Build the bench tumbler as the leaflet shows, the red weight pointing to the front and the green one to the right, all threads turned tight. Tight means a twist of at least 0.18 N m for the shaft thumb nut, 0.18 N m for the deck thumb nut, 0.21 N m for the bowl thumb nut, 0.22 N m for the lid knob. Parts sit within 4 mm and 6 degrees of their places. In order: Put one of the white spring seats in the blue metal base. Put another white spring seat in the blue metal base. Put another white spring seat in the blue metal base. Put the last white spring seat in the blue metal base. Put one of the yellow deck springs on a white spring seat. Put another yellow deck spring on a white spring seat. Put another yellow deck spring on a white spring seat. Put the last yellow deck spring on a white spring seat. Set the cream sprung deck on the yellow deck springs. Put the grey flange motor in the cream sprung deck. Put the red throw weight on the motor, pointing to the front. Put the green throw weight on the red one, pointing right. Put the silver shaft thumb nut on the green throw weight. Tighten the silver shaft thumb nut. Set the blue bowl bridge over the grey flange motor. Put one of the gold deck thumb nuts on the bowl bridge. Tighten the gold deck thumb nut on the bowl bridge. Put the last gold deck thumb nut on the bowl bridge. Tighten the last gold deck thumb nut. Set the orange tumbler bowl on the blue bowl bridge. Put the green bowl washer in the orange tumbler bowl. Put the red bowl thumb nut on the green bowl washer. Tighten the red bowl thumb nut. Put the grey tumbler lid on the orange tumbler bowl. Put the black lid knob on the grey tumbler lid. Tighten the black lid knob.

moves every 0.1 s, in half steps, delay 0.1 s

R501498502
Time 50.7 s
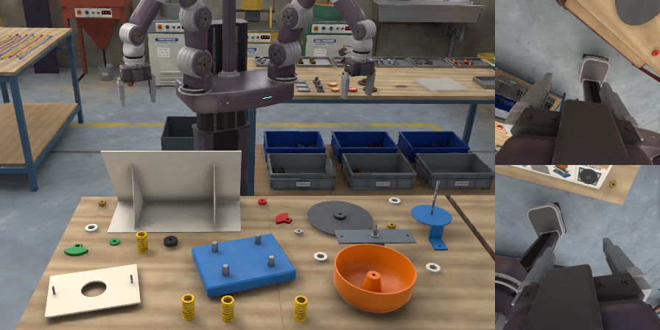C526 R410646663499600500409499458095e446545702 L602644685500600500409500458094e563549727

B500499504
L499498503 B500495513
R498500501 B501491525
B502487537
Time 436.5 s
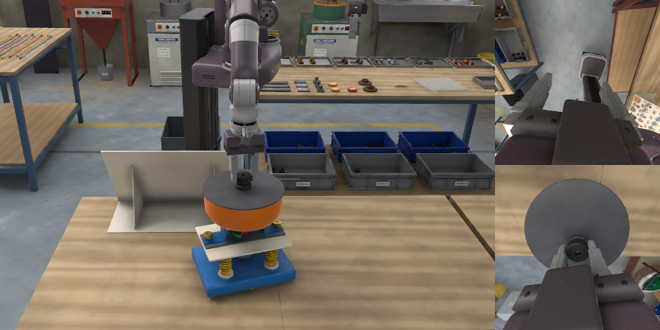C526 R501652539500600499597500524042e500550593 L609607764501600500478500402094e551513758

R498498501500500500500
R499496503500492500500
R499494503500454500500
R501494502500412500500
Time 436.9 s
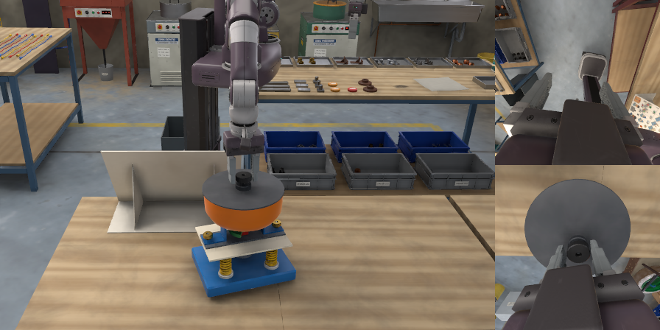C526 R501652540500600500596500526049e500551593 L609607764501600500478500402094e551513758

R501496502500396500500
R499498503500392500500
R499498503500392500500
R498498504500392500500
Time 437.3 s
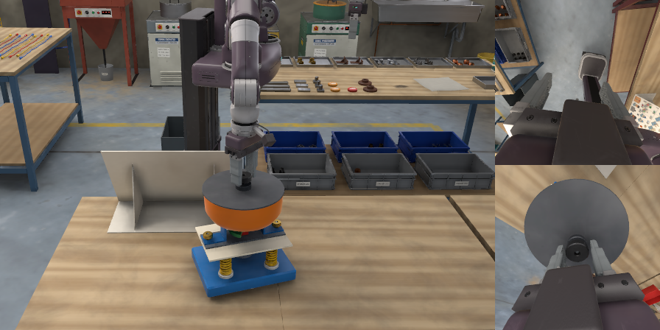C526 R501652540499600500553501585049e500551593 L609607764501600500478500402094e551513758

R498498504502392499500
R498498504502392499500
R498498501499392498500
R498498501499392498500
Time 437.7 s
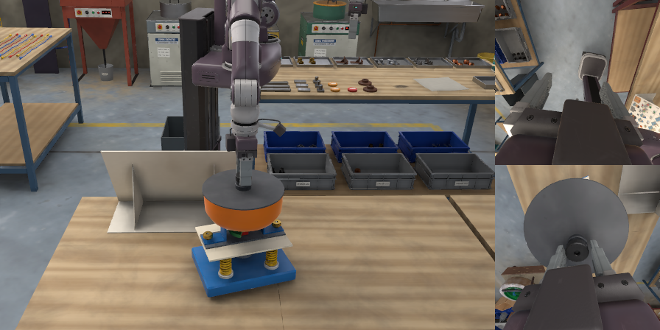C526 R501652540499600500473499596049e501551593 L609607764501600500478500402094e551513759

R499498503500392500500
R499498503500392500500
R499498503500392500500
R498498504500392500500
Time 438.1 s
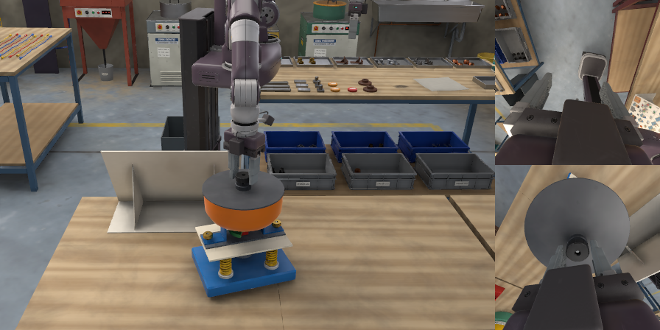C526 R501652539499600499410499544049e501551593 L609607764501600500478500402094e551513758

R498496504500392500500
R499496503500394500500
R499498503500392500500
R498498501500392500500
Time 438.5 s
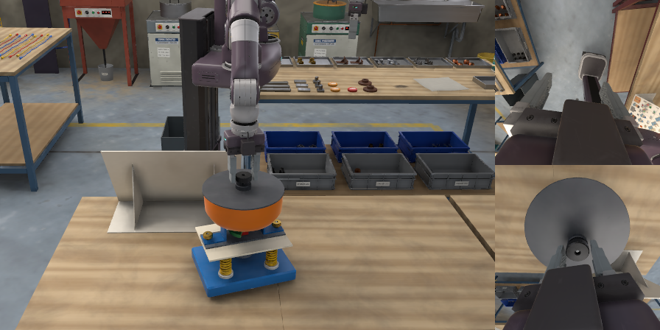C526 R501652540499600499407499464049e500550593 L609607764501600500478500402094e551513758

R498498501500392500500
R499498503500392500500
R499496503500392500500
R499496503499392498500
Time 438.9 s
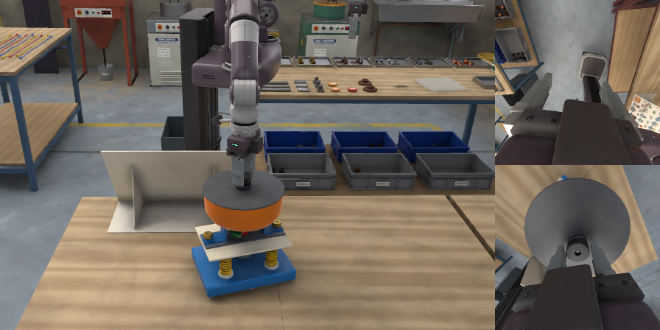C526 R501652539499600499464499407049e500551593 L609607764501600500478500402094e551513758

R499498503499392498500
R499498503500392500500
R499498503498392501500
R499498503497392499500
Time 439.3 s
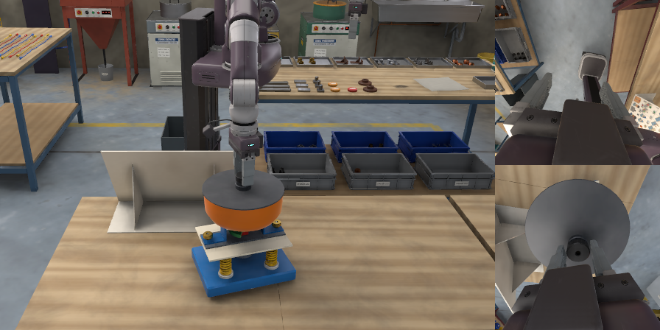C526 R501652539500600500546500411049e500551593 L609607764501600500478500402094e551513759

R498498504500392500500
R498496504500400500460
R499496503500438500460
R499498503500480500460
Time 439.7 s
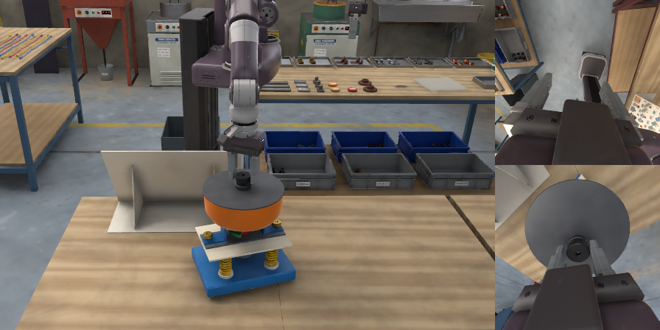C526 R501652539500600500596500472041e500551593 L609607764501600500478500402094e551513759

hold
hold
hold
R499498503500550500500
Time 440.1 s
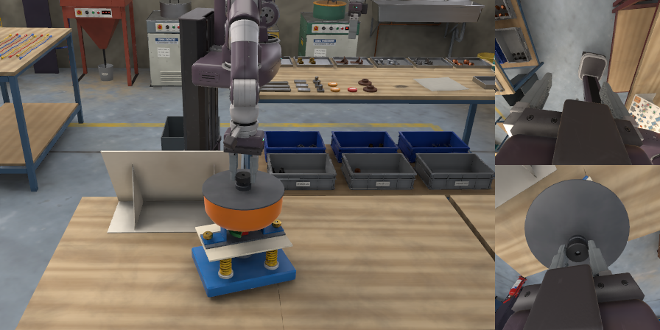C526 R501652539500600500598500481041e500551593 L609607764501600500478500402094e551513759

R499498503500600500500
R498498501500616500500
R497498502500616500500
R498498504500616500500
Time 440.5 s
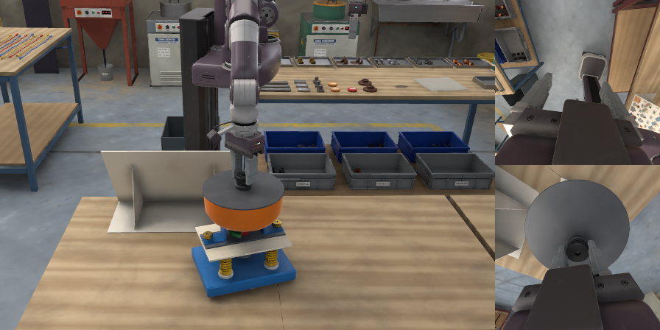C526 R501652539500600499562500421041e500551593 L609607764501600500478500402094e551513758

R498498504500616500500
R498498504500616500500
R498498504500616500500
R498498504500616500500
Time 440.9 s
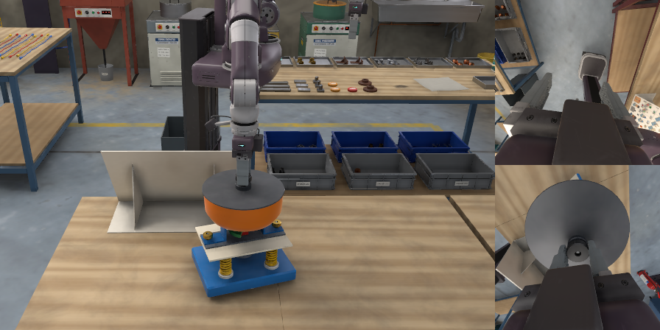C526 R501652539500600499477499403041e500551593 L609607764501600500478500402094e551513758

R496498505500618500500
R496498505500616500500
R496498505501616502500
R497498507501616502500
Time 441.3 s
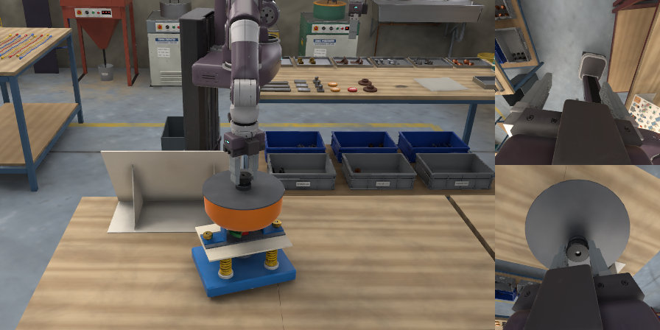C526 R501652539499600499410499457041e500551594 L609607764501600500478500402094e551513759

R497498507500616500500
R499498506500616500500
R499498506501618502500
R499498506500616500500
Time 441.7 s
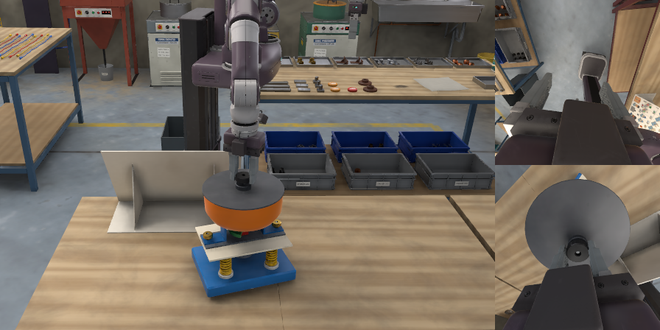C526 R501652539499600499410499544041e500551593 L609607764501600500478500402094e551513759

R499498506500616500500
R499498506502616499500
R499498506500616500500
R500498504500616500500
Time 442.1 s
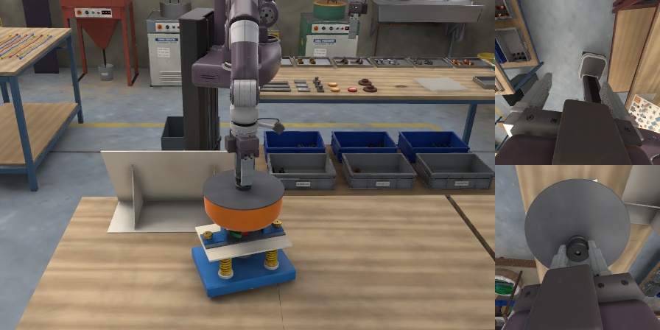C526 R501652539499600499478500598041e500551593 L609607764501600500478500402094e551513759

R500498504502616499500
R500498504500616500500
R500498504500616500500
R500498504502618499500
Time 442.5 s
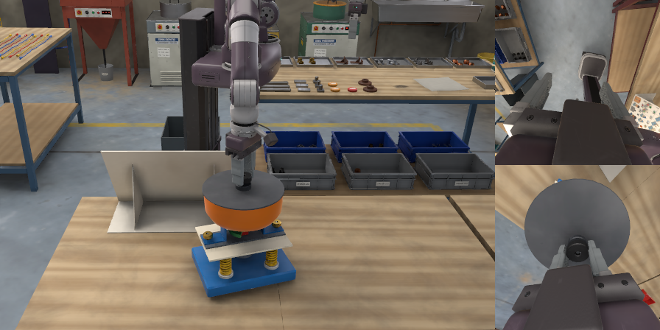C526 R501652539499600500563501578041e500551593 L609607764501600500478500402094e551513759

R499498503500608500510
R499498503500566500507
hold
hold
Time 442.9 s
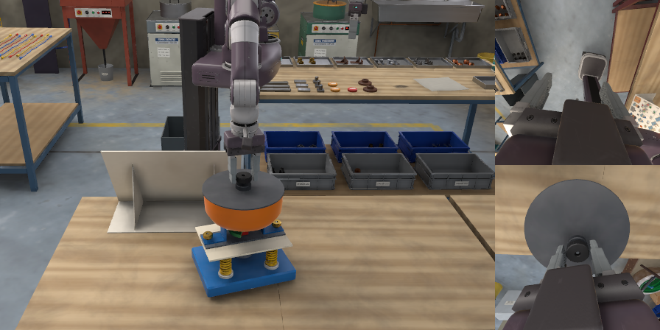C526 R501652540499600500597501526048e500551593 L609607764501600500478500402094e551513759

R498498501500500500500
hold
hold
R500496504
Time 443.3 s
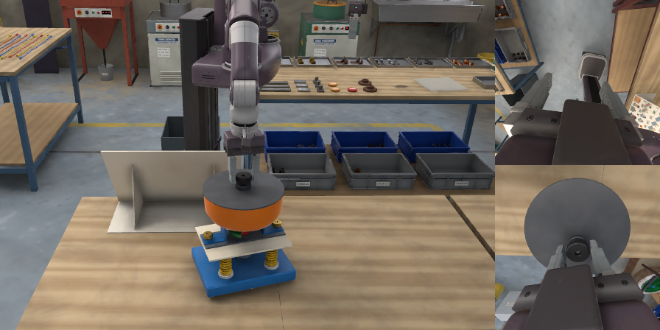C526 R501652539499600500597501525048e500552593 L609607764501600500478500402094e551513758

hold
R499498503500492500500
R498498501500450500500
R497498502499406498500
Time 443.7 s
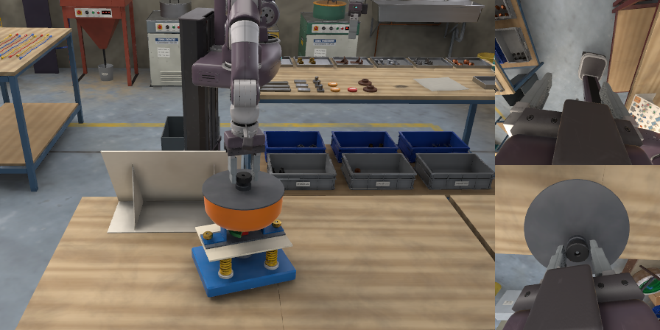C526 R501652539499600500594501533048e500551593 L609607764501600500478500402094e551513759

R498498504499388498500
R499496503500384500500
R499496503500382500500
R499498503500384500500e501494494 Le500502500
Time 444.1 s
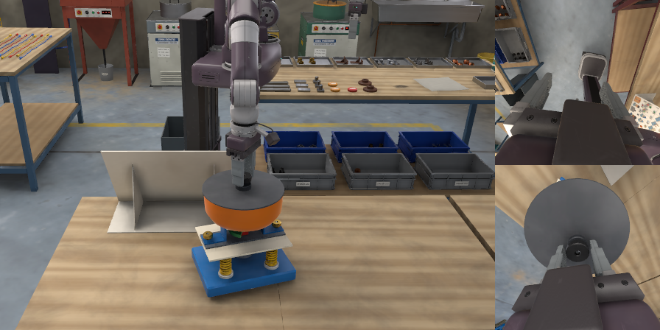C526 R501652539499600500536500593048e500551593 L609607764501600500478500402094e551513758

R498498504500386500500
R499498503500384500500
R498498501500384500500
R499496503500384500500
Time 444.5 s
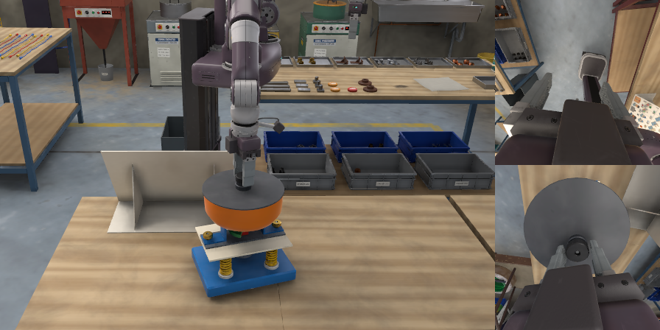C526 R501652539499600500450500587048e501551593 L609607764501600500478500402094e551513758

R498496504500384500500
R498498504500384500500
R499498503500384500500
R499498503500384500500
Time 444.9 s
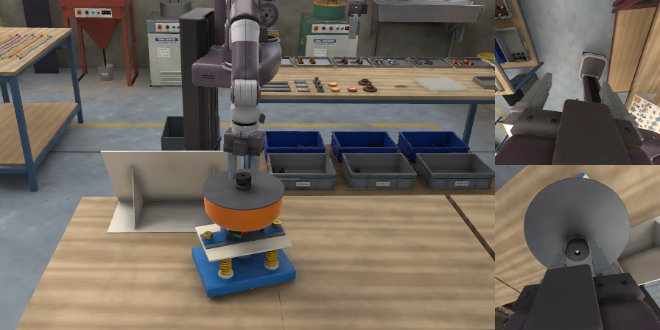C526 R501652540499600499401499516048e501550593 L609607764501600500478500402094e551513758

R498498501500384500500
R498498501500384500500
R499498503500384500500
R499498506500384500500
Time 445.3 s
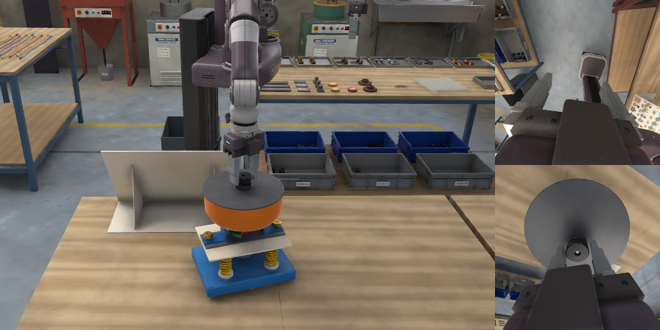C526 R501652539499600499426499432048e500550593 L609607764501600500478500402094e551513758

R499496503500384500500
R499496503500384500500
R499498503500384500500
R499498503500384500500
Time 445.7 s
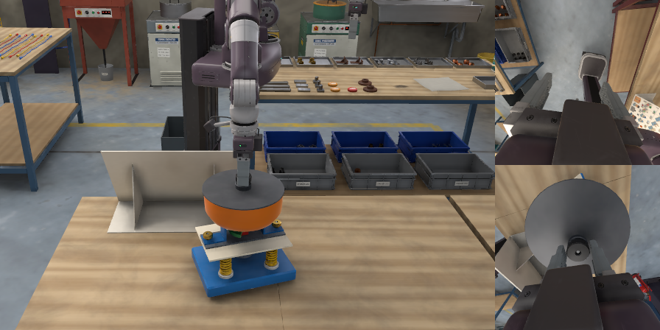C526 R501652539500600499507499400048e500550593 L609607764501600500478500402094e551513758

R499498503500384500500
R499498503499384498500
R498498504499384498500
R498496504498392501460
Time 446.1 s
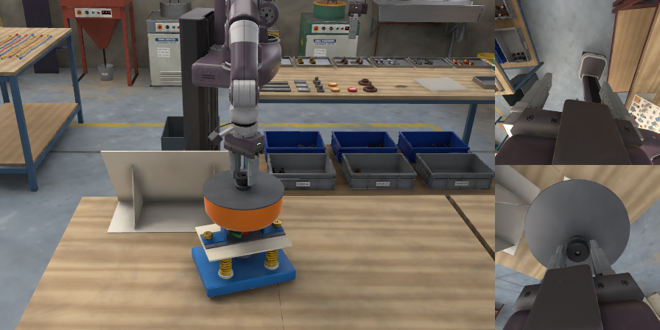C526 R501652539500600500582500443048e500551593 L609607764501600500478500402094e551513758

R499496503500434500460
R499498503500478500460
R499498503499498498490
R499498503499502498490
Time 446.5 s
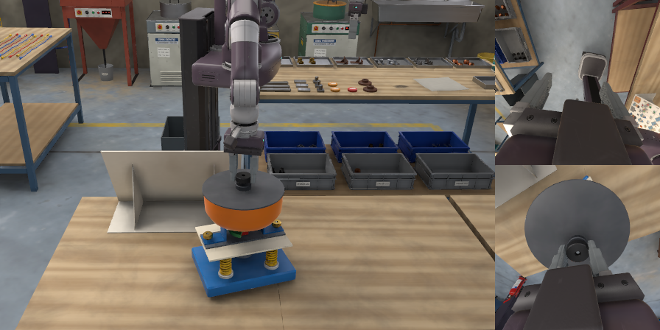C526 R501652539500600500598500481041e500551593 L609607764501600500478500402094e551513758

R499498503500500500490
hold
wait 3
R499498503500550500500
R498498501500600500500
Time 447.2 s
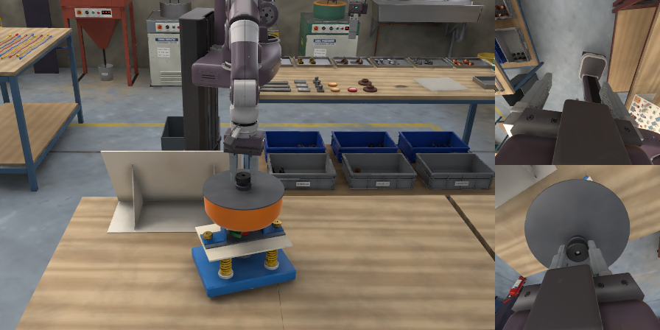C526 R501652539500600500597500475041e500551593 L609607764501600500478500402094e551513758

R498498501500616500500
R497498502500616500500
R497498502500616500500
R498498504500616500500
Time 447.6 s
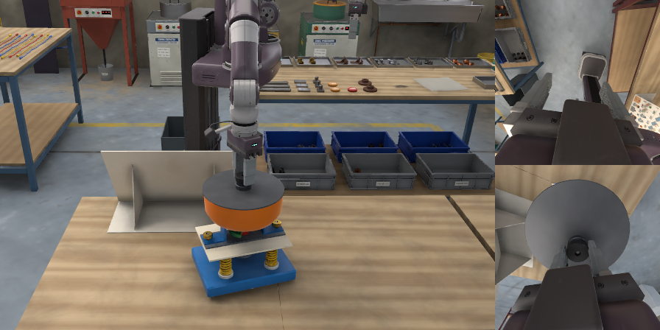C526 R501652539500600499543499410041e500551593 L609607764501600500478500402094e551513758

R498498504500616500500
R498498504500616500500
R498498504500616500500
R496498505501616502500
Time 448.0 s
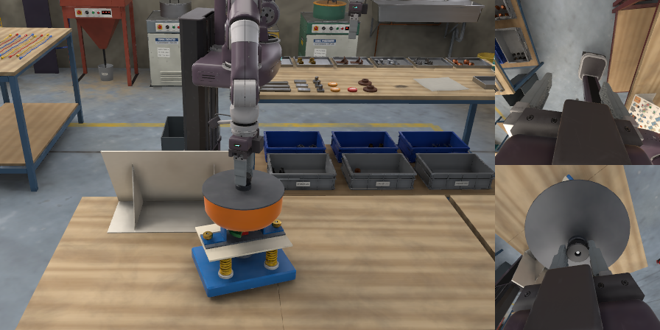C526 R501652539500600499456499410041e500551593 L609607764501600500478500402094e551513758

R496498505501618502500
R496498505500616500500
R497498507500616500500
R497498507501616502500
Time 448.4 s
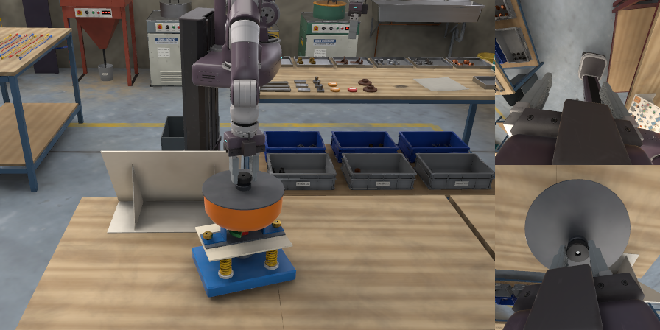C526 R501652539499600499402499478041e500551593 L609607764501600500478500402094e551513759

R499498506501616502500
R499498506501616502500
R499498506501618502500
R499498506501618502500
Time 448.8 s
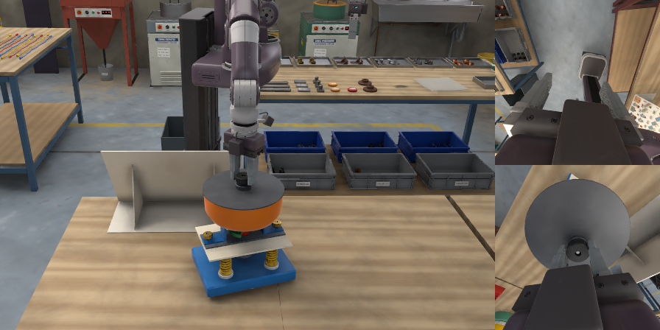C526 R501652539499600499422500563041e500551593 L609607764501600500478500402094e551513759

R499498506500616500500
R499498506500616500500
R500498504502616499500
R500498504502616499500
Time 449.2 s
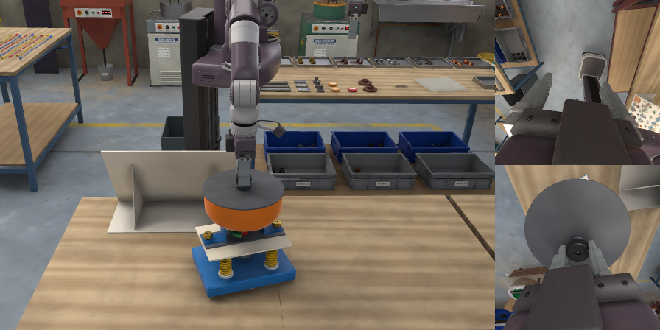C526 R501652539499600499501501600041e500551593 L609607764501600500478500402094e551513759

R500498504502616499500
R500498504502616499500
R500498504502616499500
R499498503502608499510
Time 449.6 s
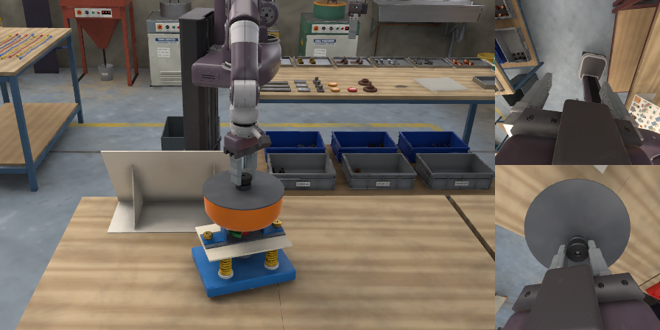C526 R501652539499600500579501562041e500551593 L609607764501600500478500402094e551513759

R499498503500566500507
R499498503500522500500
hold
hold
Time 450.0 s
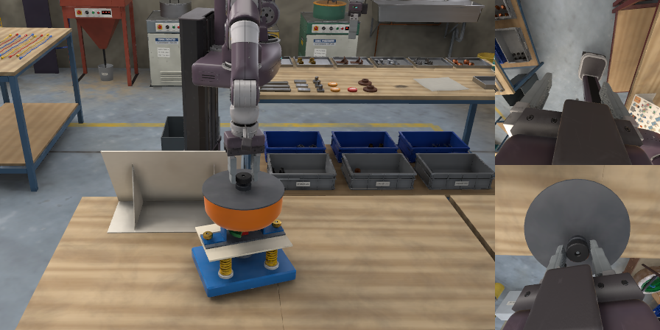C526 R501652540499600500597501525048e500551593 L609607764501600500478500402094e551513759

hold
R499496503500450500500
R499496503500400500500
R499498503499386498500
R499498503501384497500
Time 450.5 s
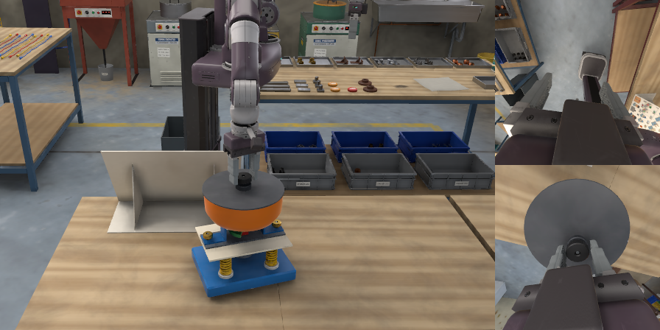C526 R501652539499600500581501559048e500551593 L609607764501600500478500402094e551513758

R498498504500384500500
R497498502500384500500
R499498503500384500500
R499498503500384500500
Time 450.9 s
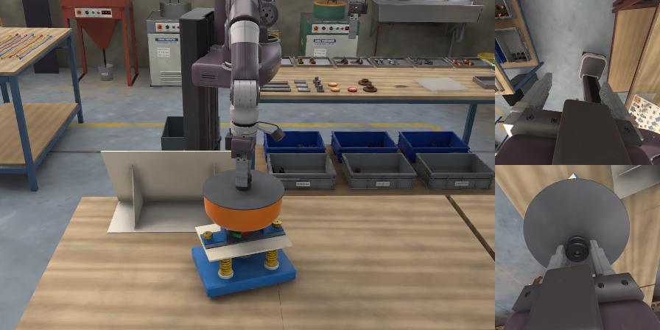C526 R501652539499600500504500600048e500552593 L609607764501600500478500402094e551513758

R499496503500384500500
R498496501500384500500
R498498501500384500500
R498498504500384500500
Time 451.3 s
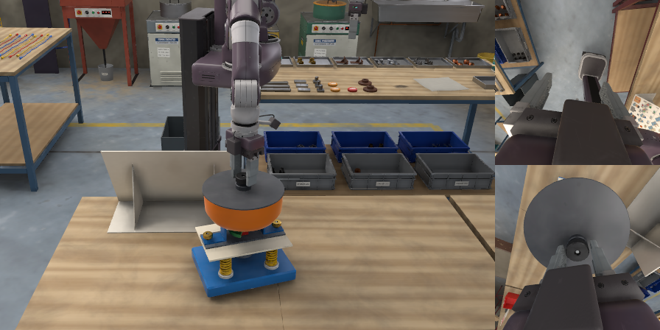C526 R501652539498600499425499566048e501551593 L609607764501600500478500402094e551513758

R498498504500384500500
R499498503500382500500
R499498503500384500500
R499496503500386500500
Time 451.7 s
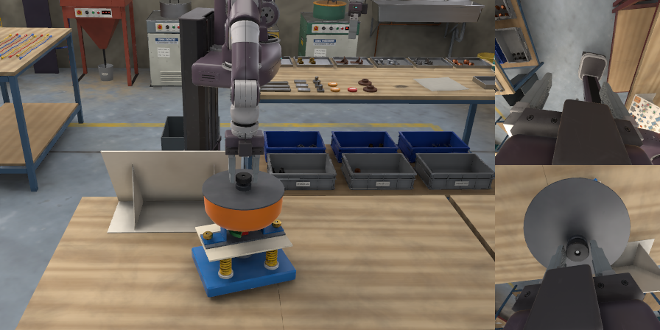C526 R501652539499600499402499481048e500551594 L609607764501600500478500402094e551513758

R499496503500384500500e498494494 Le500502500
R499498503500384500500
R499500503500384500500
R499498503500384500500
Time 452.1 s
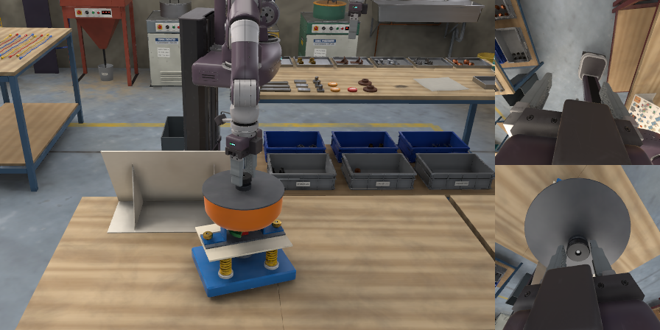C526 R501652539499600499452499412048e500550593 L609607764501600500478500402094e551513758

R499496503500384500500
R498498504500384500500
R498498504500382500500
R499498503500382500500
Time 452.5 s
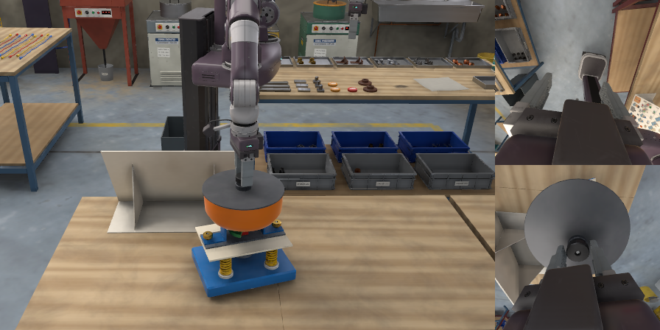C526 R501652539500600499539499408048e500551593 L609607764501600500478500402094e551513758

R499498503500384500500
R499498503499394498460
R499496503499434498460
R499496503500478500490
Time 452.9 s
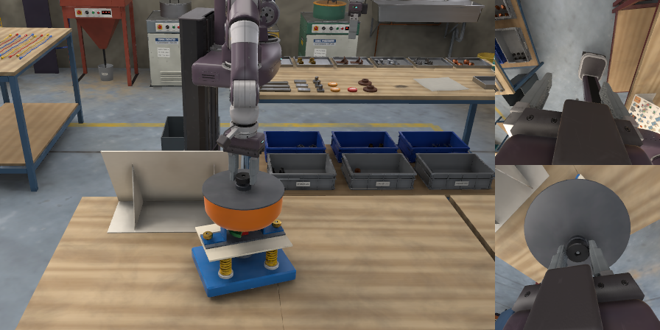C526 R501652539500600500596500471041e500551593 L609607764501600500478500402094e550513758

R499496503500498500490
R499496503500500500490
hold
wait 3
R499496503500550500500
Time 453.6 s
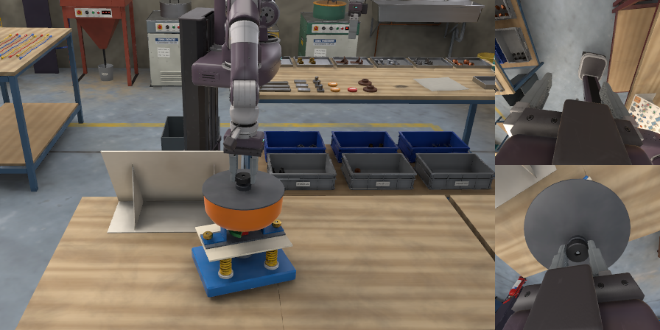C526 R501652539500600500598500481040e500551593 L609607764501600500478500402094e551513758

R499496503500600500500
R499496503500614500500
R498496504500616500500
R498496504500618500500
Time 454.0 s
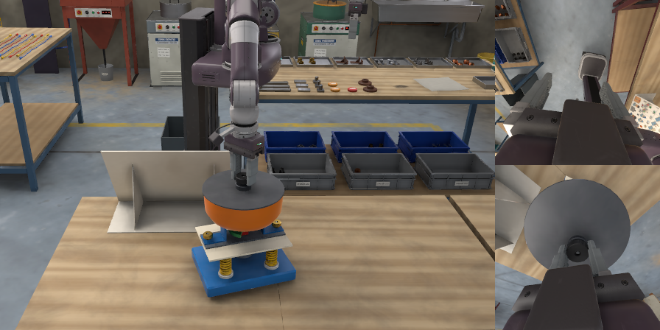C526 R501653539500600500570500429040e500551593 L609607764501600500478500402094e551513759

R498496504500616500500
R498496504500616500500
R498496504500616500500
R498496504501616502500
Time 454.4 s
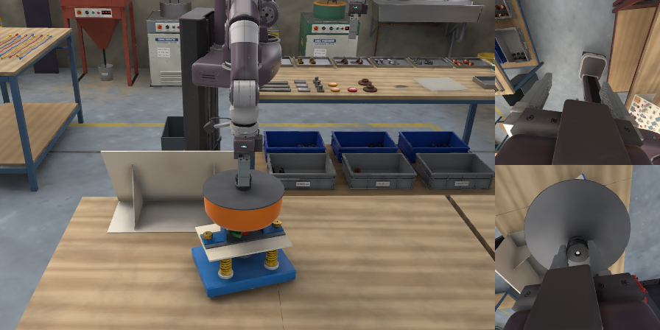C526 R501653539500600499488499401041e500551593 L609607764501600500478500402094e551513759

R498496504501616502500
R498496504500618500500
R498496504500616500500
R499496506500616500500
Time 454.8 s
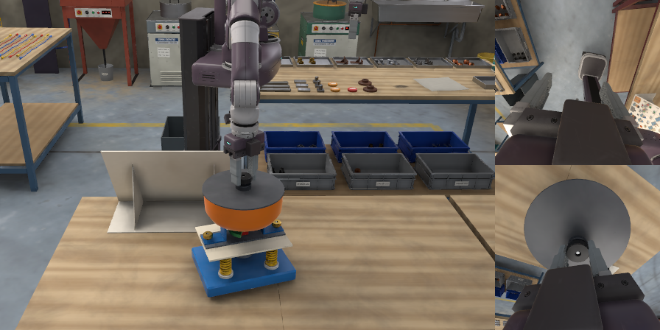C526 R501653539499600499415499448041e500551593 L609607764501600500478500402094e551513759

R499496506500616500500
R499496506500616500500
R499496506500616500500
R499496506500618500500
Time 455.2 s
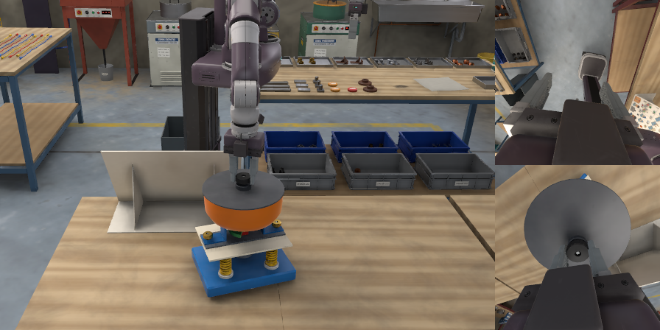C526 R501653539499600499406499533040e501551593 L609607764501600500478500402094e551513759

R499496506500616500500
R499496506500616500500
R499496506500616500500
R500496504500616500500
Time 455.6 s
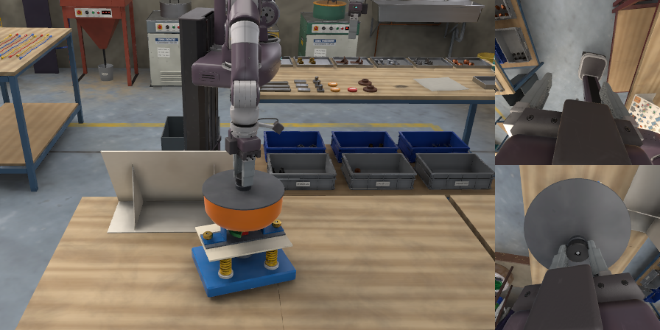C526 R501653539499600499468500595040e500551593 L609607764501600500478500402094e551513759

R500496504500616500500
R500496504500616500500
R500496504502616499500
R500496504500616500500
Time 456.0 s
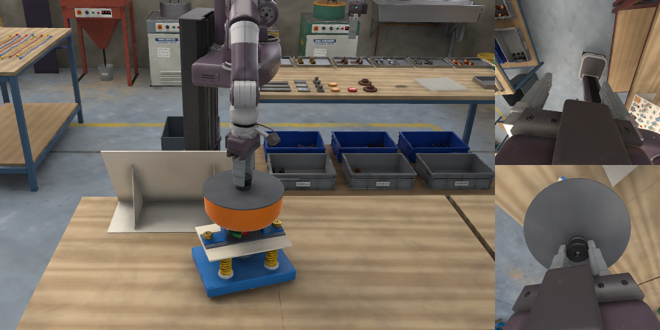C526 R501653539499600500554501584040e500551593 L609607764501600500478500402094e551513759

R499496503500608500510
R499496503502568499508
hold
R499498503500504500500
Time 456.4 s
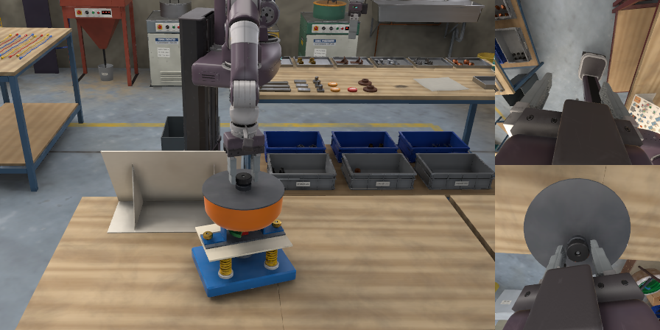C526 R501653539500600500596500527048e500551593 L609607764501600500478500402094e551513759

hold
hold
hold
hold
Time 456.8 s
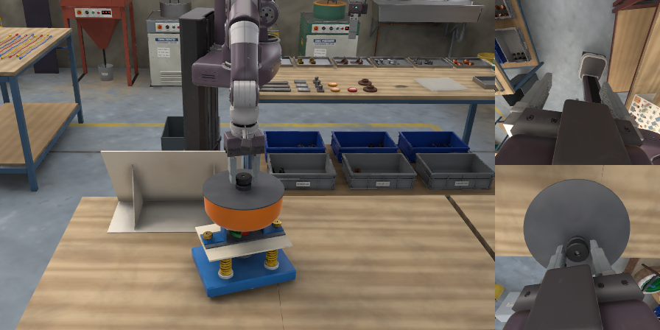C526 R501653539500600500597500525048e500552593 L609607764501600500478500402094e550513758

R499498503500452500500
R499498503500406500500
R498498504499392498500
R498498504499390498500
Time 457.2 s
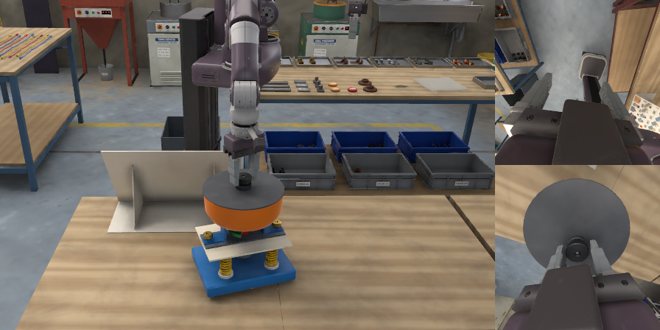C526 R501653539499600500576500566048e500552593 L609607764501600500478500402094e551513758

R498498501500392500500
R498496501500392500500
R499496503500392500500
R499498503500392500500
